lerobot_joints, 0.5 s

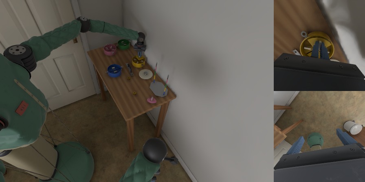R joints 81 55 -75 107 -93 98 -130, 761 -307 326, 0 0 -100, 0 -100 0, 110. L joints 79 65 -100 60 97 -69 63, 803 800 69, 0 0 -100, 93 -36 1, 7. Torso joints 824. Base. Camera 672 -508 1129, 5 63 -78, 100 -6 2
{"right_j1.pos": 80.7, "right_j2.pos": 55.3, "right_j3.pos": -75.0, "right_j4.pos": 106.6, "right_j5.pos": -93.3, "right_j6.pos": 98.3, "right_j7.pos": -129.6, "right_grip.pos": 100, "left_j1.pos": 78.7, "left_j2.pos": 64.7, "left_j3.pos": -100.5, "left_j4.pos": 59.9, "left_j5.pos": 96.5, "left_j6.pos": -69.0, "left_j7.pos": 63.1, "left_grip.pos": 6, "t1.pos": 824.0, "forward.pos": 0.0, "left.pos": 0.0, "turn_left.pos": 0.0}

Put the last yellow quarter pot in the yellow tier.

{"right_j1.pos": 80.7, "right_j2.pos": 55.3, "right_j3.pos": -75.0, "right_j4.pos": 106.7, "right_j5.pos": -93.3, "right_j6.pos": 98.2, "right_j7.pos": -129.6, "right_grip.pos": 100, "left_j1.pos": 77.8, "left_j2.pos": 63.5, "left_j3.pos": -102.4, "left_j4.pos": 58.2, "left_j5.pos": 98.1, "left_j6.pos": -66.5, "left_j7.pos": 62.3, "left_grip.pos": 0, "t1.pos": 824.1, "forward.pos": 0.0, "left.pos": 0.0, "turn_left.pos": 0.0}
